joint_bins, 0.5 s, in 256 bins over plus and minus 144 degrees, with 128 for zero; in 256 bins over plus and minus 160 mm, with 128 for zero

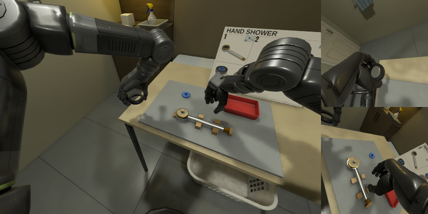R joints 98 37 -68 113 68 -86 48, 509 -74 120, -1 0 -100, 91 42 -1, 34, tips 15 22 124, 21 71 126, 4 71 125, -12 72 122, -28 74 109. L joints 136 22 -127 89 112 -107 159, 503 218 109, 0 -1 -100, 32 -95 0, 52, tips 15 -13 124, 21 -81 126, 4 -79 125, -12 -73 122, -27 -75 109. Torso joints 169. Base. Camera 171 22 430, 67 19 -71, 23 -97 -4

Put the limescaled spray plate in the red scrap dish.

127 119 125 121 127 134 121 63 128 133 127 128 126 128 128 126 128 128 128 128 128 126 128 128 128 128 128 128 128 128 100 128 128 128 128 128 128 128 128 128 128 128 128 128 128 128 127 128 128 128
